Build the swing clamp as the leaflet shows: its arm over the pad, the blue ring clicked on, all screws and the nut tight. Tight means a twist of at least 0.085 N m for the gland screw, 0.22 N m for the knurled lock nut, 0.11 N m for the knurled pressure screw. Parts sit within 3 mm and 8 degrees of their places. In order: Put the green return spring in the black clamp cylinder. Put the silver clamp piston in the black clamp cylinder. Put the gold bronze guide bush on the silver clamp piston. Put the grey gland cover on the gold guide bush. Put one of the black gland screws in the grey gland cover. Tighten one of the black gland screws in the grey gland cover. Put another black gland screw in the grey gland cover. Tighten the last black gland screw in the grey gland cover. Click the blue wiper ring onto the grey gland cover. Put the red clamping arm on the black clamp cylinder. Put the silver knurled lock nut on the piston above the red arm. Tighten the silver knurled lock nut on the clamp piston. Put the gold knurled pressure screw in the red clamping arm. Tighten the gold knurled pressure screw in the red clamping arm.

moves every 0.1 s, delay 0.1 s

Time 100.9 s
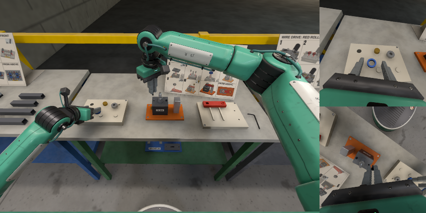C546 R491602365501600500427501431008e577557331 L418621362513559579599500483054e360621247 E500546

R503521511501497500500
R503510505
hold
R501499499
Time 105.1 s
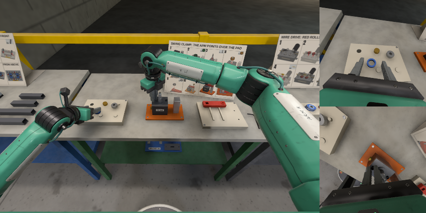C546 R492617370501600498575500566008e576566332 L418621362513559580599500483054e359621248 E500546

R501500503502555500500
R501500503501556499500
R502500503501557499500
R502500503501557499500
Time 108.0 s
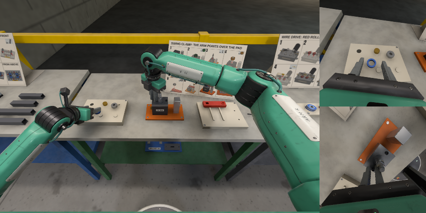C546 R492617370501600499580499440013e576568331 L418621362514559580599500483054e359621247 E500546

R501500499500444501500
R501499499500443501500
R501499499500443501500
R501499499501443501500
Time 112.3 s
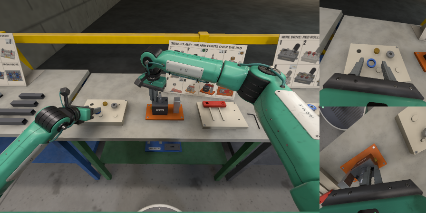C546 R492617370501600499418502558009e576564331 L418621362514559580599500483054e359621248 E500546

R501499500501557500500
R500499500501557500500
R500499500500557499500
R500499500500558499500
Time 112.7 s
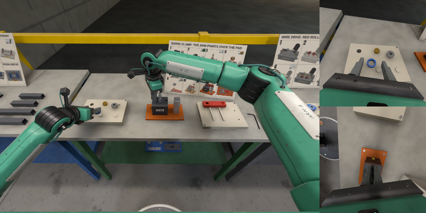C546 R492617370501600499476501597009e576564331 L418621362514559580599500483054e359621248 E500546

R500499501501558500500
R500499501501557500500
R500499501501557500500
R501499501501558499500
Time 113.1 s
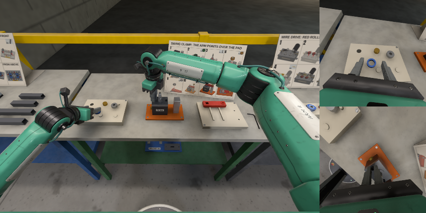C546 R492617370501600498555501583009e576565331 L418621362514559580599500483054e359621248 E500546

R501499501501557499500e498505500
R501499501501557499500
R501499501501557499500
R501499501501557499500
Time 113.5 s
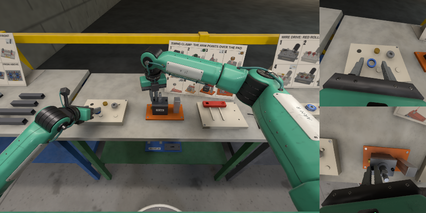C546 R492617370501600499600499505009e576567331 L418621362514559580599500483054e359621248 E500546

R501499501501557499500
R501499501501557499500
R501499501500557499500
R501499501500558499500
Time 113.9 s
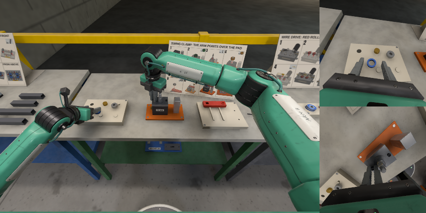C546 R492617370501600499572499430009e576568331 L418621362514559580599500483054e359621248 E500546

R502499501501558499500
R502499501501558499500e499507499
R502499501501545499500
R502499501500523500500
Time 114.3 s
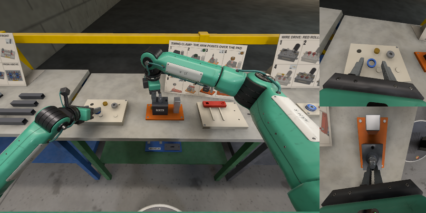C546 R492618370501600499498499400009e576571331 L418621362514559580599500483054e360621248 E500546

hold
hold
hold
hold
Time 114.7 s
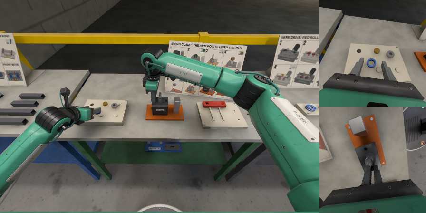C546 R492618370500600499487499401009e576571331 L418622362514559580599500483054e360621248 E500546

R502499501501500499515
R502499501501500499504
hold
R501499499
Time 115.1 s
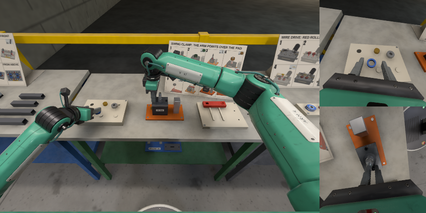C546 R492618370501600499487499401013e575571331 L418622362514559579599500483054e360621247 E500546

R501499499500487500500
R501499499500466501500
R501499499500449501500
R501499499501444501500
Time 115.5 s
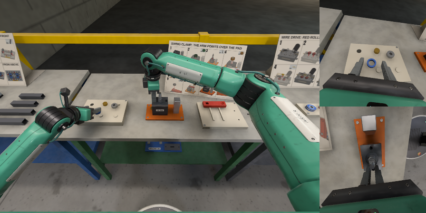C546 R492617370501600499529499404013e576570331 L418621362514559580599500483054e360621247 E500546

R501499499501443501500
R501499499500444501500
R501498499500443500500
R501498499500444500500
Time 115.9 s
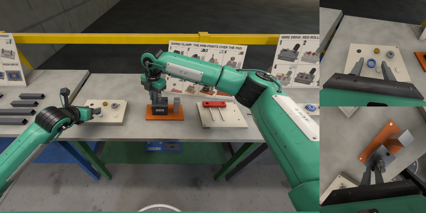C546 R492617370501600499590499455013e576568331 L418621362514559580599500483054e360621247 E500546

R501499499500443501500
R501500499500443501500
R501499499500443501500
R500498499500443501500
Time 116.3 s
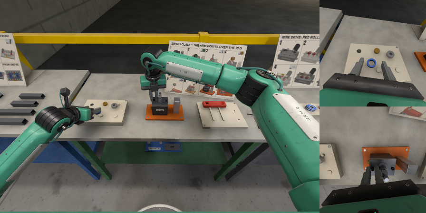C546 R492618370501600499597499526013e576567331 L418622362513559579599500483054e359621247 E500546

R501498499500443501500
R501499499500443501500
R501499499500443501500
R501499499500444501500
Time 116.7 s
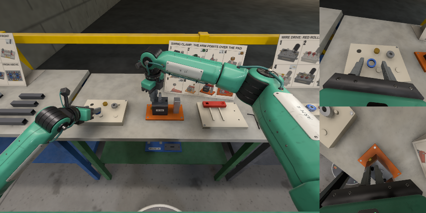C546 R492617370501600499546500589013e576566331 L418621362514559580599500483054e359621247 E500546

R501499499500443501500
R501499499500443501500
R501499499500444501500
R501499499500444501500
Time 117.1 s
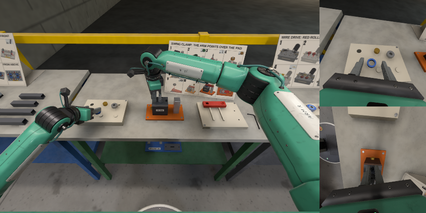C546 R492617370501600499457501590013e576564331 L418621362514559580599500483054e360621247 E500546

R501499499500442501500
R501499499500442501500
R501499499500443501500
R501499499501444501500
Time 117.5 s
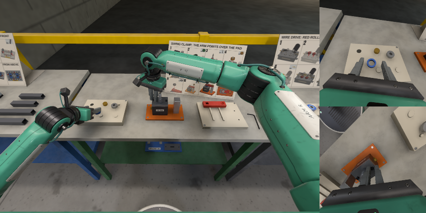C546 R492617370501600499404501529013e576564331 L418621362514559580599500483054e360621247 E500546

R501499499501444501500
R501499499500443500500
R501499499500443500500
R501498499500443501500
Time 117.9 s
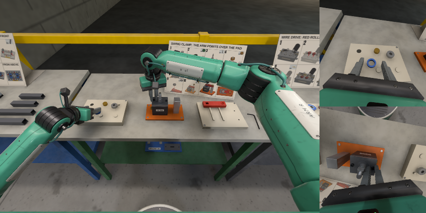C546 R492617370501600499413501450013e576563331 L418621362514559580599500483054e359621247 E500546

R501498499500455501500
R501499499500477500500
hold
hold
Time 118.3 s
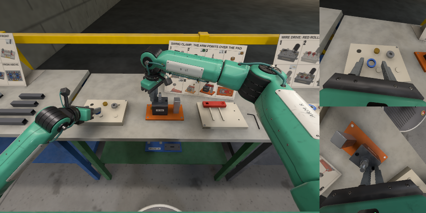C546 R492617370501600499441500419013e576563331 L418621362514559580599500483054e359621247 E500546

hold
R501499499500500500487
hold
hold
hold
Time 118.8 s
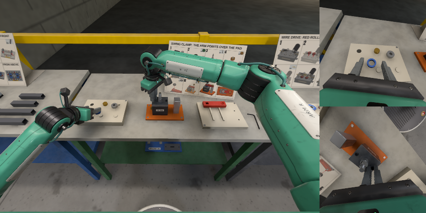C546 R492617370501600499441500419009e576563331 L418621362514559580599500483054e360621247 E500546

R501499500501513500500
R501499500501535500500
R501499500500551500500
R501499499500556499500
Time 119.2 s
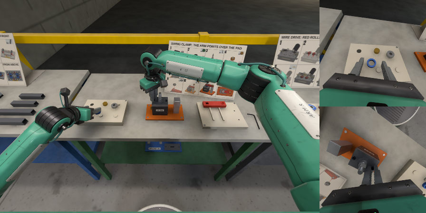C546 R492617370501600499413500451009e576563331 L418621362514559580599500483054e359621247 E500546

R501499499500557499500
R501499499500556499500
R501499499500557500500
R501499499501557499500
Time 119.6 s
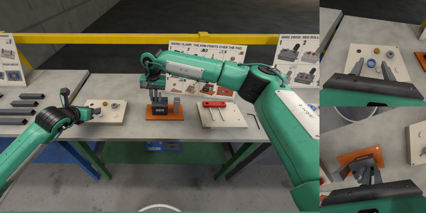C546 R492617370501600499405501531009e576564331 L418621362514559580599500483054e359621247 E500546

R500499499500557499500
R500499499500557500500
R500499499500556500500
R500499500500556500500
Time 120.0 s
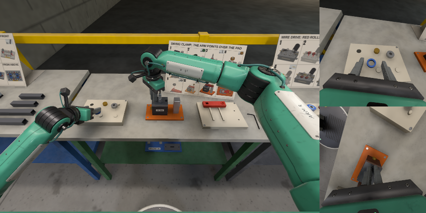C546 R492617370501600499458502591009e576564331 L418621362513559580599500483054e359621247 E500546

R500499500501557499500
R500499500501557499500
R500499500501556500500
R500499501501557500500
